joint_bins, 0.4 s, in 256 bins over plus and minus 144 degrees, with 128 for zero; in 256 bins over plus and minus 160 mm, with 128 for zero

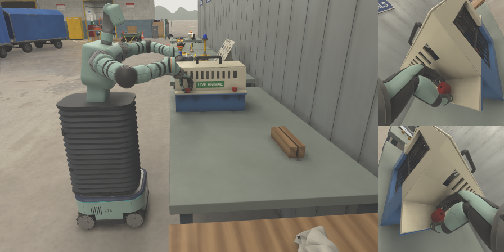R joints 61 76 -46 120 86 -51 31, 522 -167 144, 16 16 -97, 69 68 22, 31, tips 10 17 104, 18 60 106, 3 60 105. L joints 73 79 -61 117 89 -41 24, 537 170 144, 17 -16 -97, -67 71 -24, 28, tips 14 -19 104, 19 -60 105, 3 -59 105. Torso joints 177. Base. Camera 460 -1630 507, 4 93 -37, 100 -5 -2

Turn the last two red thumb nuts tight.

131 119 131 106 174 103 76 105 129 129 128 128 128 128 128 129 128 129 122 129 137 107 97 183 91 128 128 128 128 128 128 128 127 128 128 128 128 128
